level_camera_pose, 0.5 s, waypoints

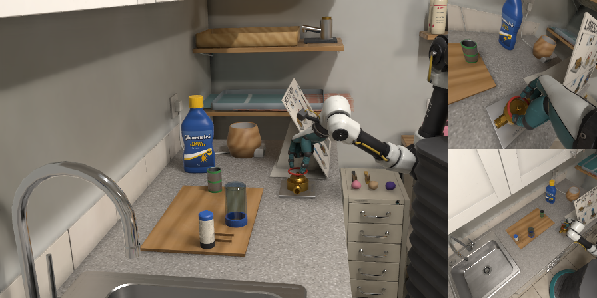R 204 522 1469, -23 97 -11, -43 0 90, 28, tips 15 16 125, 15 72 125, 6 45 62, -10 43 56, -22 42 51. Base. Camera 603, -1 30 95, 100 4 0
R551630617477597489457500590028t500500500i500500500m500500500r500500500l500500500 B500500500

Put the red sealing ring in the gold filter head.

R551636618477597489457500590012t500510499i501491499m500500501
